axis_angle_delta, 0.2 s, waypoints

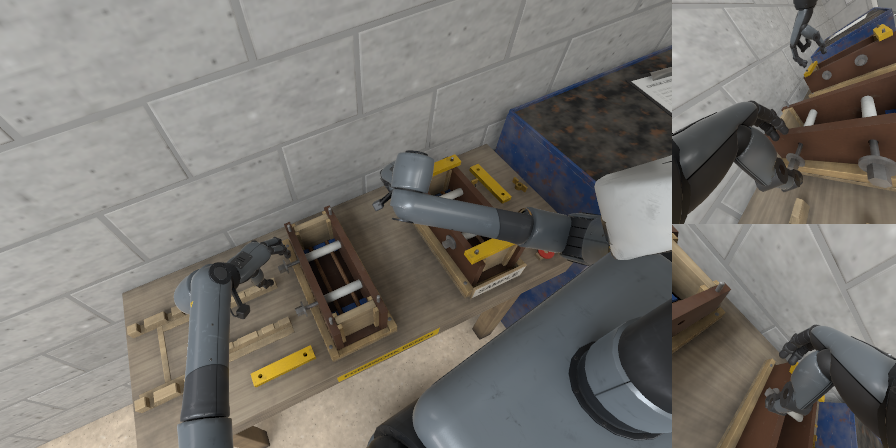R 548 -204 196, -9 -25 -96, 99 -16 -5, 60, tips 17 9 123, 27 85 125, 6 85 125, -13 40 67. L 579 147 145, 7 -34 -94, -45 82 -34, 60, tips 17 -9 123, 27 -85 124, 6 -85 124, -13 -40 66. Base. Camera 99 185 931, 52 -23 -82, -53 -84 -10

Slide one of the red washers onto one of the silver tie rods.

right position: -1.7 -4.9 0.2; rotation: -1.00 0.01 0.00 2.7; gripper: 6.0; thumb: 0.0 0.0 0.0; index: 0.0 0.0 0.0; middle: 0.0 0.0 0.0; ring: 0.0 0.0 -0.1
left position: 0.4 0.0 -0.2; rotation: -0.24 0.61 0.76 9.2; gripper: 6.0; thumb: 0.0 0.0 0.0; index: 0.0 0.0 0.0; middle: 0.0 0.0 0.0; ring: 0.0 0.0 0.0
base: 0.0 0.0 0.0
